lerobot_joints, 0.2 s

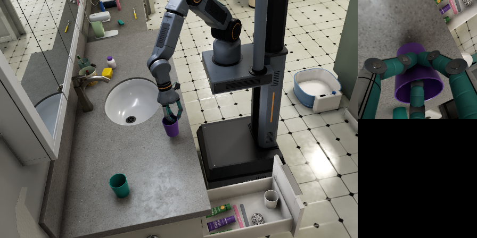R joints -45 37 102 11 43 -100, 392 417 534, -8 24 -97, -43 87 26, 1, tips 0 -8 146, 7 3 146, -8 4 146. Torso joints 537. Camera 364 1446 1486, 1 -73 -68, -98 11 -13
{"j1.pos": -45.2, "j2.pos": 36.6, "j3.pos": 101.7, "j4.pos": 11.3, "j5.pos": 43.1, "j6.pos": -99.7, "grip.pos": 1, "thumb_x.pos": 0.0, "thumb_y.pos": -8.1, "thumb_z.pos": 145.7, "index_x.pos": 7.0, "index_y.pos": 3.4, "index_z.pos": 146.0, "middle_x.pos": -8.1, "middle_y.pos": 4.3, "middle_z.pos": 146.2, "t1.pos": 536.7}

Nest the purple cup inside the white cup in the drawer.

{"j1.pos": -45.4, "j2.pos": 35.2, "j3.pos": 102.0, "j4.pos": 10.4, "j5.pos": 44.4, "j6.pos": -99.1, "grip.pos": 0, "thumb_x.pos": 0.0, "thumb_y.pos": -1.1, "thumb_z.pos": 141.8, "index_x.pos": -3.9, "index_y.pos": -1.7, "index_z.pos": 140.1, "middle_x.pos": 3.0, "middle_y.pos": -2.0, "middle_z.pos": 139.3, "t1.pos": 536.6}
